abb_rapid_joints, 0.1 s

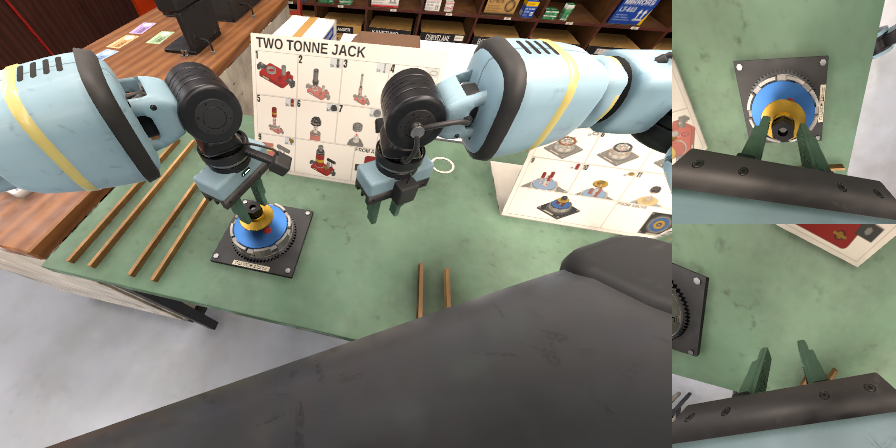R joints 126 47 -99 119 -89 84 -113, 442 -192 100, -1 1 -100, 10 -100 -1, 38. L joints 126 18 -98 91 94 -83 -63, 521 45 107, 0 0 -100, -70 72 0, 38. Torso joints 344. Base. Camera 202 -21 481, 53 -17 -83, -30 -95 0
T_ROB_R: MoveAbsJ [126.1,46.9,-98.7,119.4,-89.0,83.7,-113.4], vmax, fine, tool0;
T_ROB_R: g_MoveTo 38.2;
T_ROB_L: MoveAbsJ [126.2,18.1,-98.0,90.9,94.4,-83.4,-63.4], vmax, fine, tool0;
T_ROB_L: g_MoveTo 38.4;
Set_torso [343.6];
Set_base [0.0,0.0,0.0];

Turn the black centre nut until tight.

T_ROB_R: MoveAbsJ [126.4,46.9,-98.6,119.5,-88.8,83.9,-113.3], vmax, fine, tool0;
T_ROB_L: MoveAbsJ [127.4,18.0,-98.9,91.0,95.4,-82.8,-37.5], vmax, fine, tool0;
Set_torso [341.7];
Set_base [0.0,-0.2,0.0];
